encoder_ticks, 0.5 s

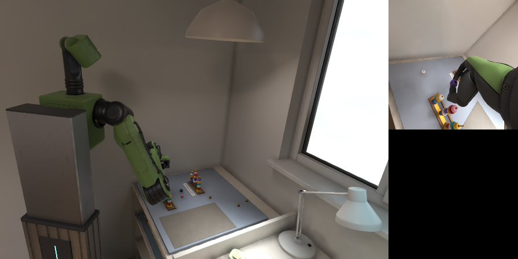R joints -28 35 141 -78 47, 338 -283 943, 7 -6 -100, 93 -36 8, 6, tips 17 31 107, 18 60 108, 7 44 66, -10 42 59. Torso joints 794. Base. Camera -800 -591 1624, 94 12 -33, 15 -99 7
1731,2446,3651,1163,2582,6,17,31,107,18,60,108,7,44,66,-10,42,59,794,0,0,2048

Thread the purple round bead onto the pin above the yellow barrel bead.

1730,2449,3651,1164,2584,3,18,32,105,19,57,106,7,44,66,-10,42,59,794,0,0,1896
